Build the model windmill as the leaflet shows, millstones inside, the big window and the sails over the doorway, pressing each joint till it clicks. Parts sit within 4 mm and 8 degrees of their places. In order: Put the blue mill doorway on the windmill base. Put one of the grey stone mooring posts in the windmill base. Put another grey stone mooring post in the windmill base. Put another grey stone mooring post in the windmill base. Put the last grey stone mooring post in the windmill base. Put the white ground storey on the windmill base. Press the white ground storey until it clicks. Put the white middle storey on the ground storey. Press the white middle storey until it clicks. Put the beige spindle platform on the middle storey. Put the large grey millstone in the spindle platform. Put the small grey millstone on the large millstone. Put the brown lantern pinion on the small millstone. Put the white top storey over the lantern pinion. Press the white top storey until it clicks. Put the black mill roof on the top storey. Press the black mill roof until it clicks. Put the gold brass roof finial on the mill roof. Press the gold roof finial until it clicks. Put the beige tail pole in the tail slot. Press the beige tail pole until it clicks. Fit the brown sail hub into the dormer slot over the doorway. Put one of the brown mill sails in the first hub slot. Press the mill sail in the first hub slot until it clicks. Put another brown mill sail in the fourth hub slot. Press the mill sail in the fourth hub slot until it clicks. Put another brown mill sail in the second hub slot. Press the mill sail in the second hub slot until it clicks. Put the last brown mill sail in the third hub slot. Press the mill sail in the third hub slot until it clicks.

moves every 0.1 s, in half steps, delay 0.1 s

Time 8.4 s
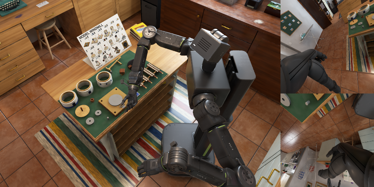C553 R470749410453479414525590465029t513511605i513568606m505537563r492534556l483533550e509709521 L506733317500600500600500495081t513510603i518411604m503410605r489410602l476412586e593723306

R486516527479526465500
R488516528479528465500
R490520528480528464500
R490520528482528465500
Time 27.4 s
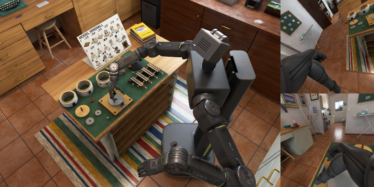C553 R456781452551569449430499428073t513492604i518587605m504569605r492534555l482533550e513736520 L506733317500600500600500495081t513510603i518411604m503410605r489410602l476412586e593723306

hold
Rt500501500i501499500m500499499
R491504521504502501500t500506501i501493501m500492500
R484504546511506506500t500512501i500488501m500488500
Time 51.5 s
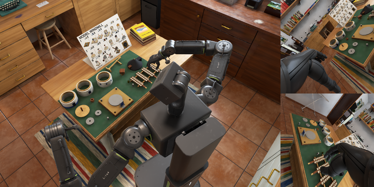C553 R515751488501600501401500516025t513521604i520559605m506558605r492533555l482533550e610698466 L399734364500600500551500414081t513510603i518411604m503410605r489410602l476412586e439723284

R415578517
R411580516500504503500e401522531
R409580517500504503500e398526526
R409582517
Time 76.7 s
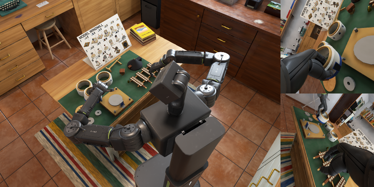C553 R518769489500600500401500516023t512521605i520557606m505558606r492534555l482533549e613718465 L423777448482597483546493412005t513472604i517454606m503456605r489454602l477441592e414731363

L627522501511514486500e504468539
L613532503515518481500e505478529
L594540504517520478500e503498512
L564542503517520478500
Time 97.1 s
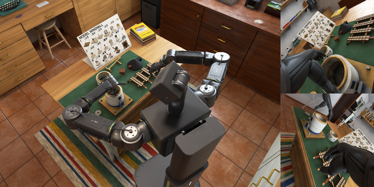C553 R519769489500600500401500516023t512521605i520557606m505558606r492534555l482533549e613719465 L448768460500600500531500405081t512518599i518404600m503403601r489403598l476405581e415714373

L499520502
L501522498
L501522498
L500520497
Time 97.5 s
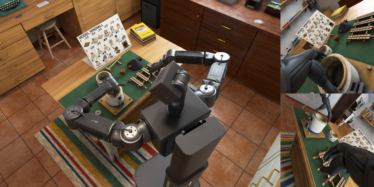C553 R519769489500600500401500516023t512521605i520557606m505558606r492534555l482533549e613719465 L448772461499600500531500405081t512518599i518404600m503403601r489403598l476405581e415716374

L500518497
L500520497t501500500
L500524497t501499500m501500501
L500528497
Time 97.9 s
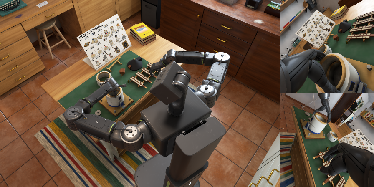C553 R519769489500600500401500516023t512521605i520557606m505558606r492534555l482533549e613719465 L448773461499600501531501405081t512519599i518403600m503402600r489403598l476405581e415717374

hold
Lt501495502m501500500
Lt501490504i500504502m501502501
Lt501483506i500508503m501504502
Lt502477506i500511504m501505502
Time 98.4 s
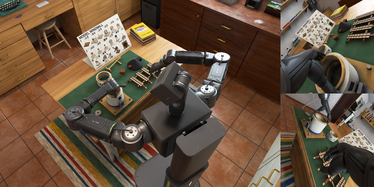C553 R519769489500600500401500516023t512521605i520557606m505558606r492534555l482533549e612719465 L448774461499600501531501405081t511519598i517403600m503402599r489403598l476405581e416718374

Lt502477506m501505502
Lr500504502l500504503
L497526498498500499500
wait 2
L497506498t502481506i500508503m501504502r500501501
L497486498t501491504i500503501m501501501r500498499l500497498
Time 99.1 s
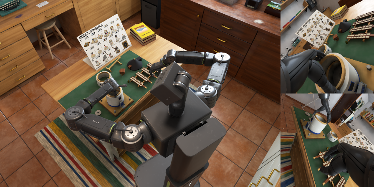C553 R519769488500600500401500516023t512521605i520557606m505558606r492534555l482533549e612719465 L448774461499600501531501405081t511517599i517405600m502402599r489405599l476409583e416718374

L498460499t499500500i500497498m501498500r500495497l500494495e497474498
L498436499t502506497i500494497m500497499r500494496l500494495e497464498
L502428497t502507496r500496497e497462498
L504440495t500505497m500498499e498472499
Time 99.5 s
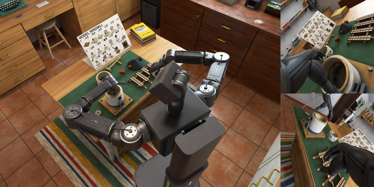C553 R518769489500600500401500516023t512521605i520557606m505558606r492534555l482533549e613719465 L447767461500600500531500405081t512519599i518402598m503401599r489400596l476404580e415715374

L501464496t500501499e499480502
Le502492501
L498494499
hold
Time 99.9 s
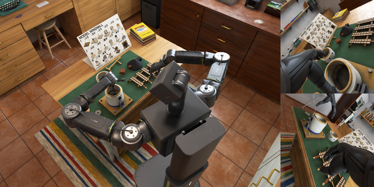C553 R519769489500600500401500516023t512521605i520557606m505558606r492534555l482533549e613719465 L448761461500600500531500405081t513521597i518400598m503399599r489399596l476403579e415711373

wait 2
Li500501500
Lt500498501i501503502m500502501r500507503
Lt500494504i502507505m501505504r500537502l501517509
Lt501491505i502509505m502509505r501562482l504547506
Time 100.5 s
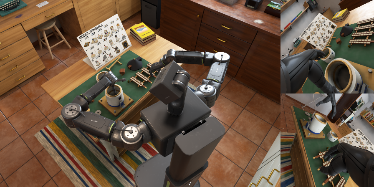C553 R519769489500600500401500516023t512521605i520557606m505558606r492534555l482533549e613719465 L448761461500600500531500405081t513521597i518401598m503400599r489400596l476403579e415711373

Lt501491504i501508504m502509505r502555460l506561483
Lt500494503l504543464
Ll502517467
Ll500502486
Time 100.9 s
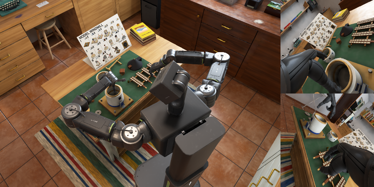C553 R519769489500600500401500516023t512521605i520557606m505558606r492534555l482533549e613719465 L448761461500600500531500405081t513511603i520410604m505409605r491466564l482466567e415711373

Lr500500495l501500495
L497502498t500497501i500507502m500503501l501500497
L477510490t500492501i500513501m500509500
L451518481498498499500t500488501i500515501m500512500l500500499
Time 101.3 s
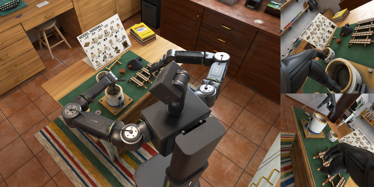C553 R519769489500600500401500516023t512521605i520557606m505558606r492534555l482533549e613719465 L447761461500600500531500405081t513510603i520412604m505411605r491467556l482467551e415711373

L419526474497498498500t500488500i500512500m500511500
L394530469496498499500t499489500i500511500m500512500
L379532465496498499500t500488500i500512500m500512500
L375532461t500486500i500512500m500512500e486506443
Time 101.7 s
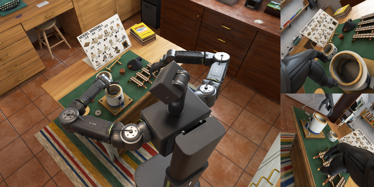C553 R519769489500600500401500516023t512521605i520557606m505558606r492534555l482533549e613719465 L436765457501600498532498405056t513496605i519429605m505425605r491467556l482467550e412713366

L374532459t500488500i500505500m500512500e488502442
L375534454t500497500i500504500m500505500
L378538454502502501500t500497500m500505500
L382546452t500497499i500503499m500502499
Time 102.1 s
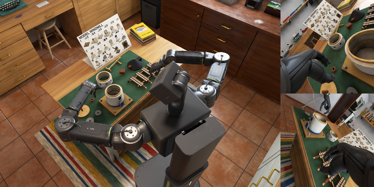C553 R519769489500600500401500516023t512521605i520557606m505558606r492534555l482533549e613719465 L414771451501600497532497405031t513482605i519440605m505439605r491467556l482467550e410714356

L392558452503502502500t501484496i500508498m500508497r500499498l500500498
L405568455503504502500t500498500i500501500m500501500r500499500l501500500
L432566466506504502500t501490498i500504499m500505499r500500499l500500499
L459558478t499506502i500496501m500497502r500500501l500500501
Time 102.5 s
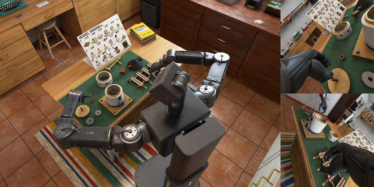C553 R518769489500600500401500516023t512521605i520557606m505558606r492534555l482533549e613719465 L395781443501600498530498405016t513474603i520446604m505444604r491466555l482467549e409718350

L482536488503502502500
hold
L500504497m500499500
L501500498
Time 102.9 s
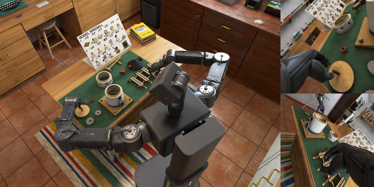C553 R518769489500600500401500516023t512521605i520557606m505558606r492534555l482533549e613719465 L389788441500600500529500404024t512478605i520442605m505442606r491466555l482467550e410721349

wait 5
L503498500
hold
hold
hold
L503516500
L503534500t500496500i500502500m500503500
